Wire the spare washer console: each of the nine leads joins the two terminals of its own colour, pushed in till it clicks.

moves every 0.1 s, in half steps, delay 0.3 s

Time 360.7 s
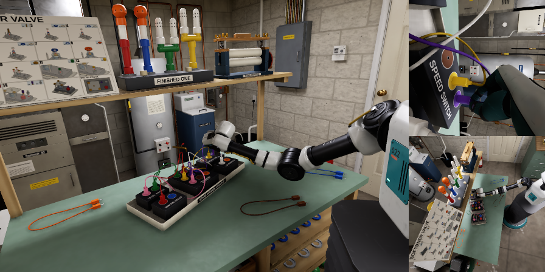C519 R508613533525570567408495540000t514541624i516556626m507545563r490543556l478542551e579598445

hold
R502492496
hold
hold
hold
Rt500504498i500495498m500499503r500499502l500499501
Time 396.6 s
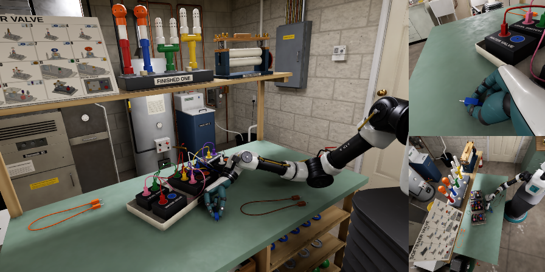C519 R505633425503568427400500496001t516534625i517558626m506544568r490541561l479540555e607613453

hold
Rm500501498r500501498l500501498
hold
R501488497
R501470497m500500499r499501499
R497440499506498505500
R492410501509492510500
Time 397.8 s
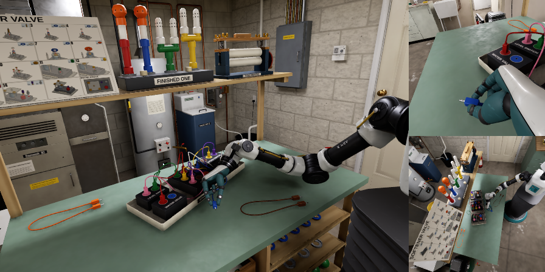C519 R503618425502572431400495492002t515535625i516558626m506545563r490542556l478542551e603609456

R459368511544462540500
R459388511547460542500
R457410510547460544500
R457436511548460546500
R457464511548460546500
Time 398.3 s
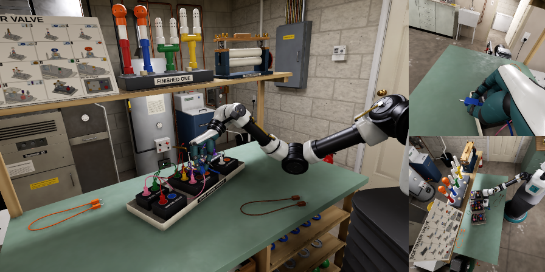C519 R494585429494590456411475462002t515535625i516558626m506545563r490542556l478542551e582595453

R458492513550460545500
R458522513550458545500
R458550513550458545500
R458576513548460546500
R461596515545462542500
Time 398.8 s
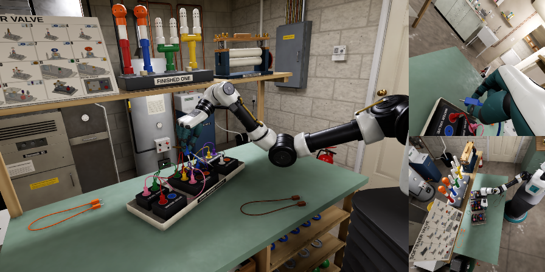C519 R482572434468594488442471424002t515535625i516558626m506545563r490542556l478542551e569583444

R466608513539468538500
R471604509530476528500
R480596504518486517500
R486576502509492510500
R494558500
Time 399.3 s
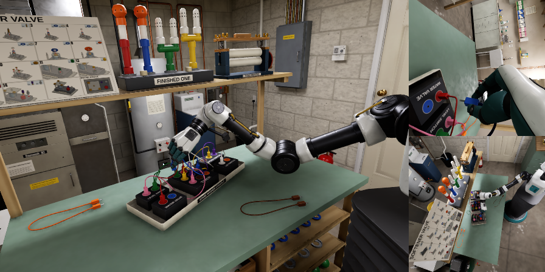C519 R470591438437578507478491403002t515535625i516558626m506545563r490542556l478542551e571589441

R497534499
R499514498
hold
hold
R503494497
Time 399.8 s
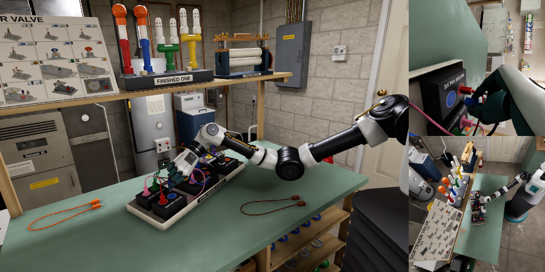C519 R466609440431572508486498401002t515535625i516558626m506545563r490542556l478542551e574594439

R503496497
R504504499
R504514499499500503500
R506516498
R504512499499500503500
R504508499
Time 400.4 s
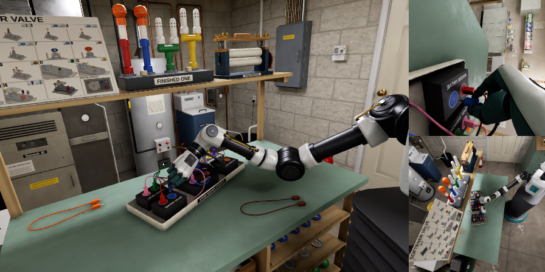C519 R466611440431571508485497401002t515535625i516558626m506545563r490542556l478542551e574595439

R502508499
R504506499
R502504499
hold
R502502499
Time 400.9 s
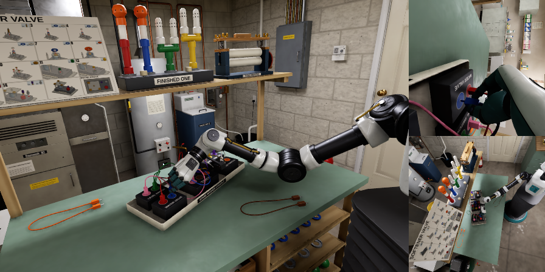C519 R466614440429570508485496401002t515535625i516558626m506545563r490542556l478542551e575596440

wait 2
Rt504525490i505475489m500500501r500500501
Rt505535483i507466482
R504504499t505536482i507465481r500501500
R504508499m500500499
R504512501t506534483
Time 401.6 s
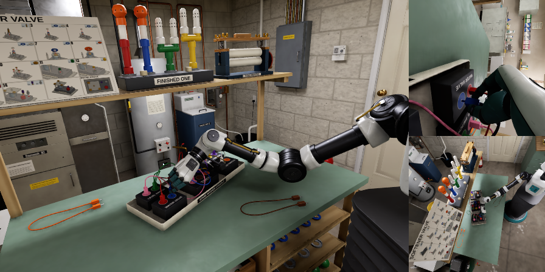C519 R466615440429570508486496401001t514535625i516558626m506545563r490542556l478542551e575596440

R503514501
R503516503
R504518505
R502520506
R502524506
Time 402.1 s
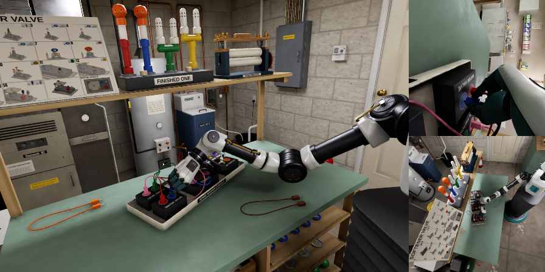C519 R466616440429570508486496401000t514536624i516558626m506545563r490543556l478542551e576597440

R502526506
R502524506
R502524506
hold
hold
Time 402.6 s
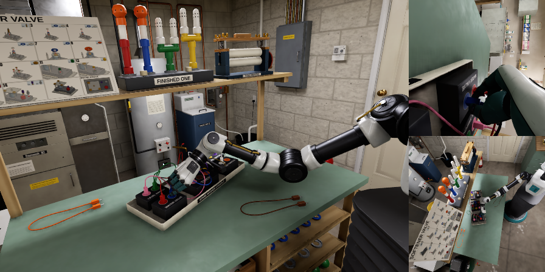C519 R466617440428569507486496401000t514537624i516559626m506545563r490543556l478542551e576597440

R503512501
R502504499
R501496497
R503488497
R503488497
Rt505534483
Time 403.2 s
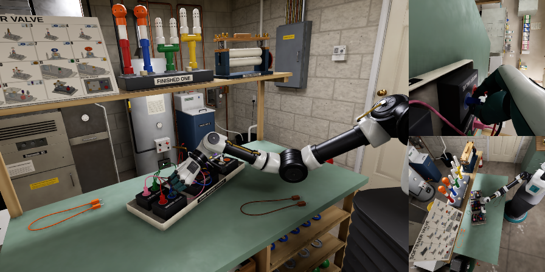C519 R466617440429570507486496401000t513537624i516559626m506545563r490543556l478542551e576597440

hold
hold
Rt502518493i503480492
Rt500500499i500499500
Rt500498500i500502500
Rt500497500i500504500
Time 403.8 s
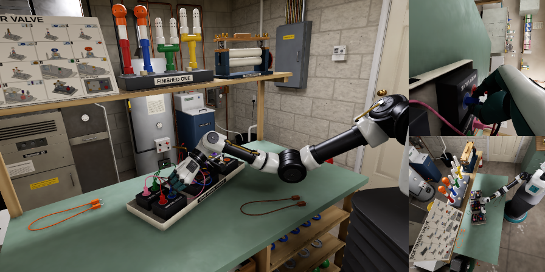C519 R466617440430571508486496401000t515537624i516559626m506545563r490543556l478542551e576597440

Rt500491500i499509499m500500502r500499502l500499501
Rt500489500i499510499m500497504r500500504l501497503
Rt500493500i499506499m500499507r500499504l501498505
Rt500498500i499501500m500500506l500499503
Rm500501506r500497504l500500502
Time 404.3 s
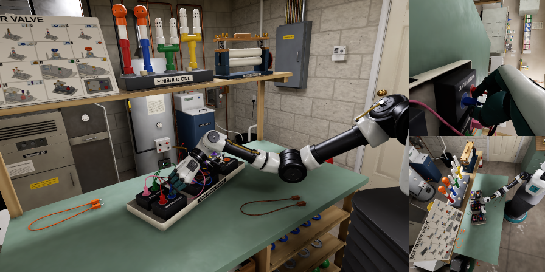C519 R466616440429570508485496401007t515532624i516564626m506545563r490543557l478541551e576597440

Ri500498500m500500502r500498505l500501503
Rm500500502
Rm500500502l500500503
Rr500500501
hold
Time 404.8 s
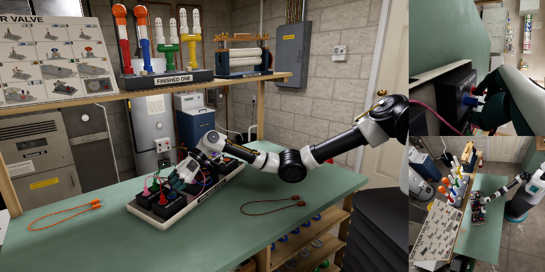C519 R466616440430570508485496401016t515525624i515569626m507543572r490540563l478539556e576597440

R508490498l501500501
R518482496
R534468495m500500501
R553454494499500498500
R571454498497500490500
R589468503494500481500
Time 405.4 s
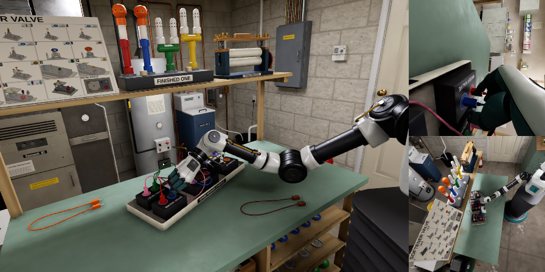C519 R467615440430571508485496401016t515525624i515568626m507543573r490540566l479539560e577598441

R607492512490500468500
R617512517488500456500
R614522520487500454500
R598522517490500457500
R569516512494500468500
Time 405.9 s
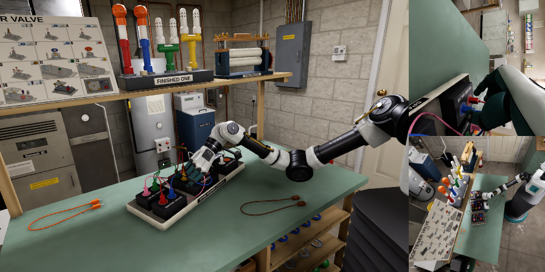C519 R486608440438578505485495401016t515525624i515568626m507543574r490540566l479539560e588602451

R533506504
R510500499
hold
hold
hold
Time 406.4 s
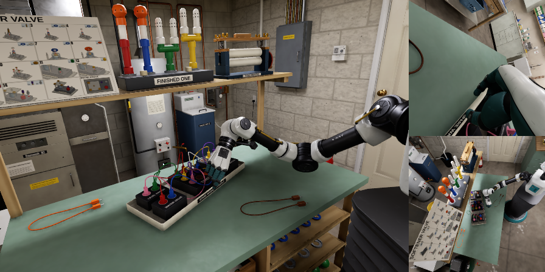C519 R506613444463593500482493402016t515525624i515568626m507543574r490540566l479539560e598600463

hold
R502498499
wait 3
B500500501
B496499508
B488497521
B479494536
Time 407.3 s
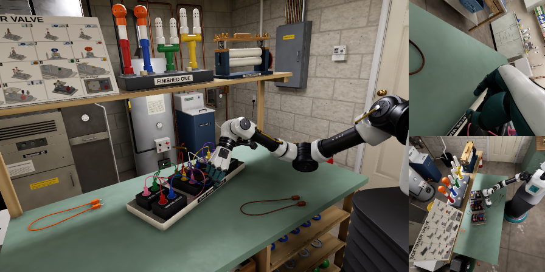C519 R506614444463593500483493402016t515525624i515568626m507543574r490540566l479539560e598600463

B471492549
R506494500 B465490560
B460488569
B458487574
B458487575
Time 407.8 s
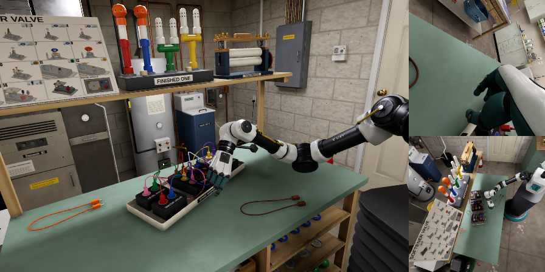C519 R508614431464593495494493400016t515525624i515568626m507543574r490540566l479539560e597600461

B458487574
B462488568
B466490560
B473492548
B480494535
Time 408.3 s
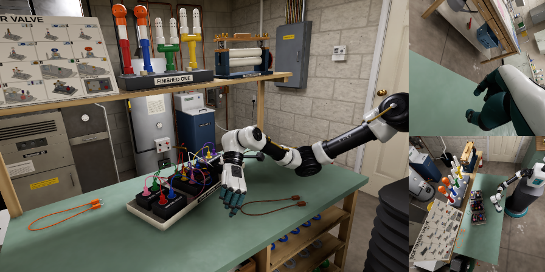C519 R518614399466593485523493403016t515525624i515568626m507543574r490540566l479539560e594600452

B489497520
hold
hold
hold
hold
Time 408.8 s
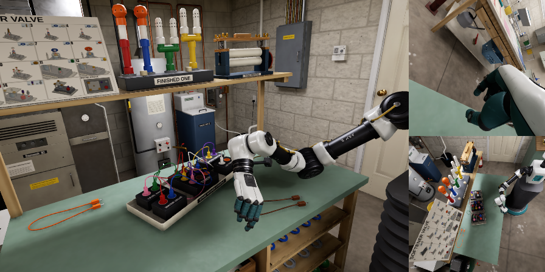C519 R524614388468593481533493406016t515525624i515568626m507543574r490540566l479539560e594600449

hold
hold
hold
hold
hold
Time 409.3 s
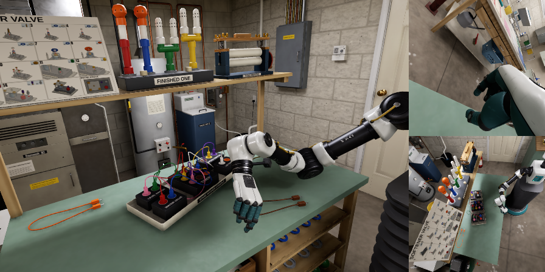C519 R523614388468593482533493406016t515525624i515568626m507543574r490540566l479539560e594600449

R521498517505502487500
R543498540510504471500
R566500563514504454500
R580500576516506444500
R587504584519506439500
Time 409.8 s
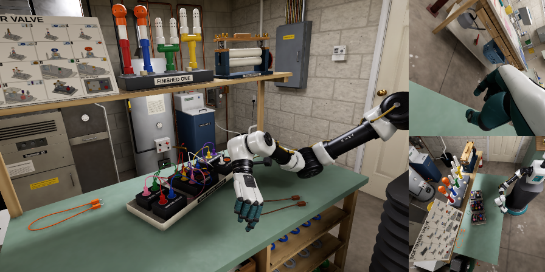C519 R526614390473595484532493406016t515525624i515568626m507543574r490540566l479539560e594600450

R588504586522506435500
R591506584522506435500
R589506582520508435500
R591508584520508435500
R587512584519506437500
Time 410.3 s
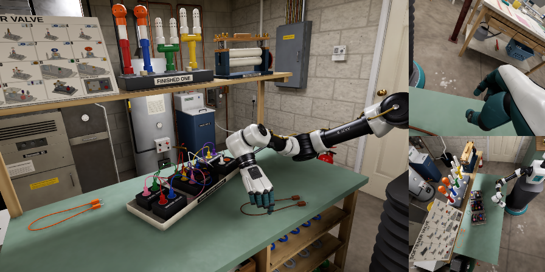C519 R547616410520598499524494403016t515525624i515568626m507543574r490540566l479539560e596591466

R579522572517504448500
R564532554513504460500
R546538532507504475500
R528536514
R514522503
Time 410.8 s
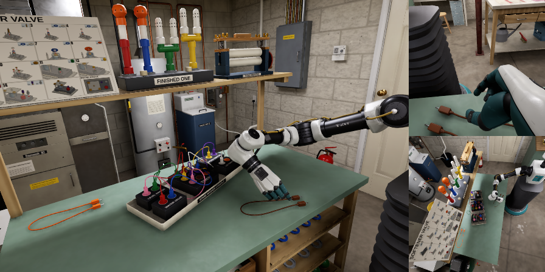C519 R568619429564577510517499401016t515525624i515568626m507543574r490540566l479539560e602581480

R504508499
hold
hold
hold
R518506502502498500500
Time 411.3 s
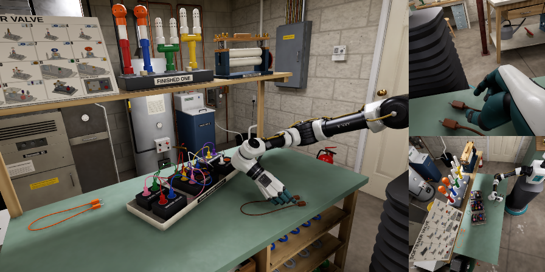C519 R573625432570571511516500401016t515525624i515568626m507543574r490540566l479539560e605582483

R534514503
R544522505500498498500
R542524507
R532524505
R520518502
R510510500
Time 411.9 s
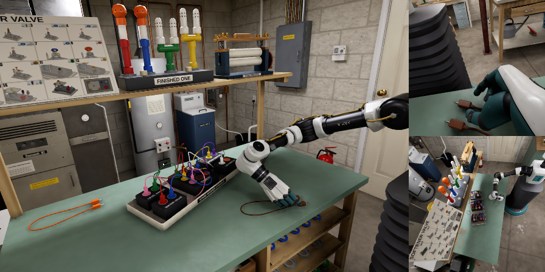C519 R579629433570570512517500401016t515525624i515568626m507543574r490540566l479539560e607579486

hold
hold
hold
hold
hold
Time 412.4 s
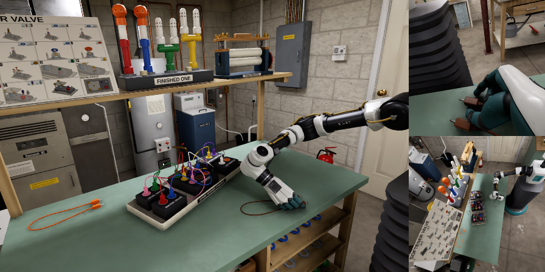C519 R583633434570570512517500401015t515525624i515568626m507543574r490540566l479539560e609578488

R500498498
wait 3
Rt500505500i500495500
hold
Ri500494500
Rt499504500i500494500
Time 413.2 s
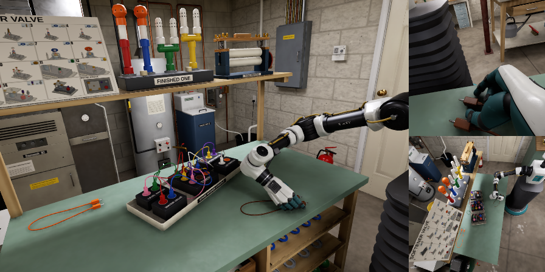C519 R583633434570570512517500401015t515525624i515568626m507543574r490540566l479539560e609578488

Ri501494500
Rt500504500i501494500
Rt500505500i501494500
Rt499501499i500497499
Rt500506498i501493497m500500499r500500499l500500499
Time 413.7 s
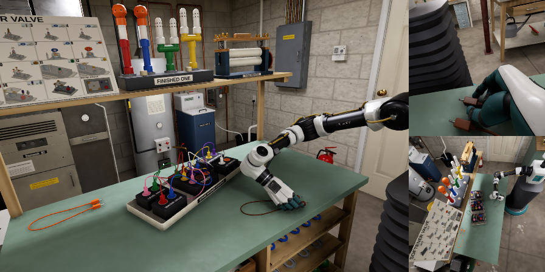C519 R583633434570570512517500401005t516531624i515560626m507543574r490540566l479539560e609578488

Rt500512496i502488495m500500497r500500497l500500497
Rt500509498i501493498l501500497
Rt500507498i501495498m500500497r500500497
Rm500500497r500500497l501500498
Ri501494498m500500497l500500498
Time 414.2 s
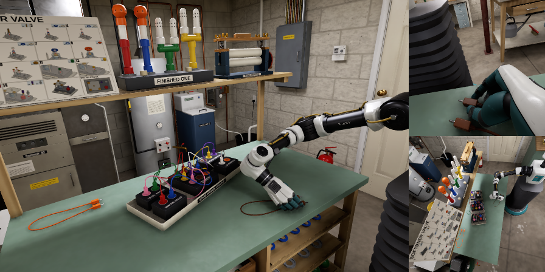C519 R583633434570570512517500401003t516532624i516557625m507543573r490540565l479539559e609578488

Rm500500497r500500497l500500498
R500494498
R500480498502498502500m500500497r500501498l500501498
R495464497501498504500
R477450491501498515500
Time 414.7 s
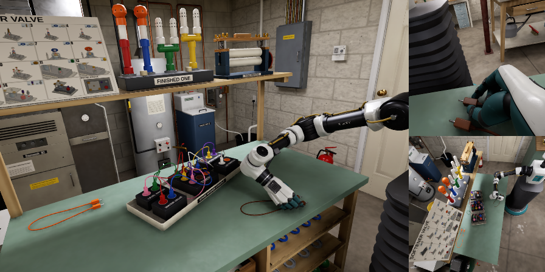C519 R583633434570570512517500401003t516533624i516558625m507543569r490540561l479539555e609578488

R453446482501498527500m500501499r500502499
R420450473503496544500
R397458466505494556500
R383464461505496562500i501493498l500501500
R382466461504498566500t501508498i501491497m500500499r499500499l500501499
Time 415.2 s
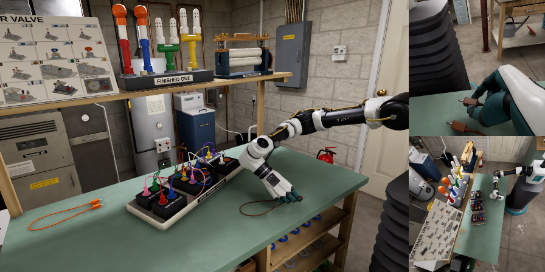C519 R578625433563576514518502402003t515533624i516558625m507544566r490541558l479540553e606570489

R382468461504502566500t501509498i501490497r499501499
R385468462504506566500t501511497i502489496m500500498r500501498l500501499
R401474467504506558500t501513496i502488495
R424480474503506546500t502514496i503486495l500500499
R456488485502504527500i502487495
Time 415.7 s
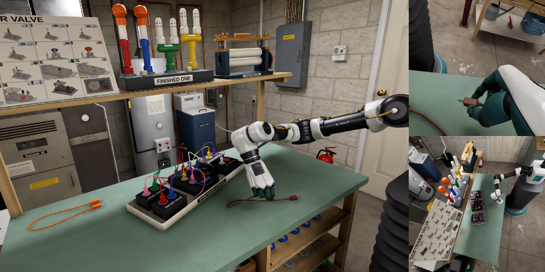C519 R549617424518597518516515402003t515533624i516557625m507545565r490542557l478541552e600581479

R483494492
Rt501511496i501488496
Rt501507498i501493498
Rt501505498i501494498
Rm500500501r500500501l501500501
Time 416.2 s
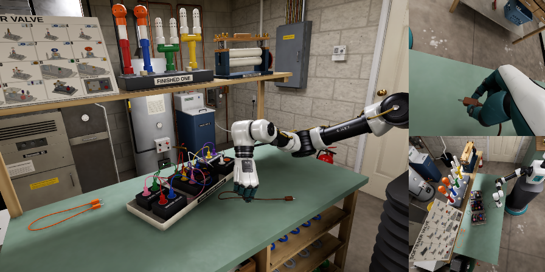C519 R531613419488597520506521402002t516533624i516557625m507544563r490543556l478542551e597589470

hold
Rm500500502 B503501494
B508503484
B514505471
B519507460
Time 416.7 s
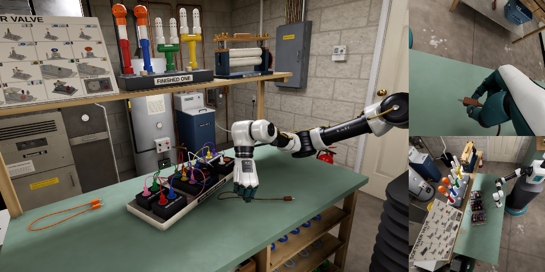C519 R531614419488597520506521402003t516532624i516557625m507544564r490543557l478542552e597589470

B524508449
B529510440
B533511432
B536511427
B538512421
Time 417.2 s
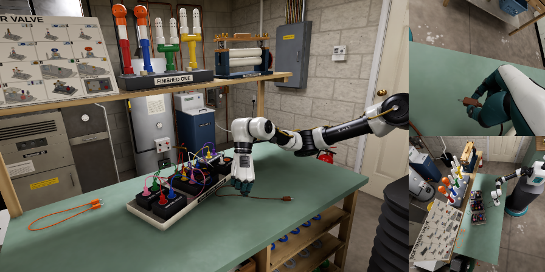C519 R530613432490597521493521402003t516532624i516557625m507544565r490543557l478542552e603589473

R500498500 B539512418
B539512419
B539512419
B537511424
B534511429
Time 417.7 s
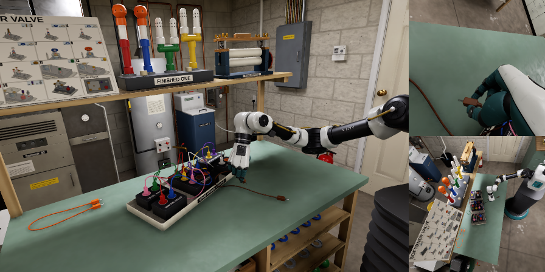C519 R533614454496597523469521407003t516532624i516557625m507544565r490543557l478542552e613589477

B531510436
B527509444
B522507453
B517506464
B512504476
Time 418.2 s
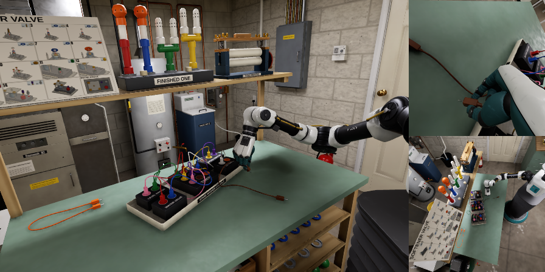C519 R542614478502597523445521419003t516532624i516557625m507544565r490543557l478542552e625589478

B506502488
hold
hold
hold
hold
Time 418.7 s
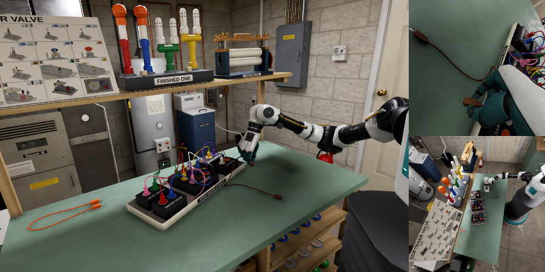C519 R548614487505597523436521426003t516532624i516557625m507544565r490543557l478542552e631588478

hold
hold
R486470504505506504500
R468442513509512511500
R446414523515520516500
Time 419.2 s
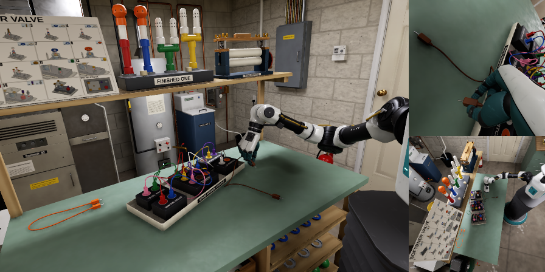C519 R548614487505597523436521426003t516532624i516557625m507544565r490543557l478542552e631589477

R430402528517526520500
R414400533522530524500t500507498r500499501l500499501
R405412537524534527500t500509498i501492498m500500499r499500500
R394436541529538531500t500510498i501491497l500500499
R387460546532542532500t501511497i502489496m500500498r500501499
